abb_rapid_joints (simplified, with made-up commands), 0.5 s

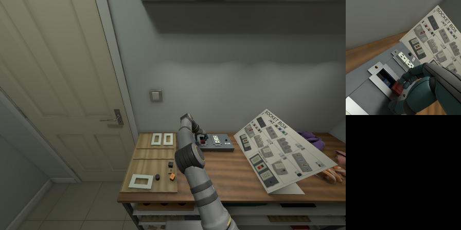R joints -30 60 -44 59 -1 72 93, 596 -37 78, 1 -2 -100, 0 -100 2, 36, tips 13 15 104, 20 63 105, 5 63 104. Torso joints 537. Base. Camera 26 159 678, 83 0 -56, 0 -100 0
MoveAbsJ [-30.0,59.6,-44.5,59.1,-1.1,72.0,93.3], v10, fine, tool0;
g_MoveTo 35.7;
Set_thumb [13.1,14.5,104.4];
Set_index [20.0,63.0,105.0];
Set_middle [5.3,62.5,103.7];
Set_torso [537.0];
Set_base [0.0,0.0,0.0];

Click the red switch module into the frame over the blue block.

MoveAbsJ [-29.5,59.2,-44.0,58.8,-0.6,72.8,92.7], v20, fine, tool0;
g_MoveTo 38.1;
Set_thumb [13.3,14.6,104.5];
Set_index [20.1,64.7,105.9];
Set_middle [5.4,66.2,107.6];
Set_torso [535.7];
Set_base [0.0,-0.2,0.0];
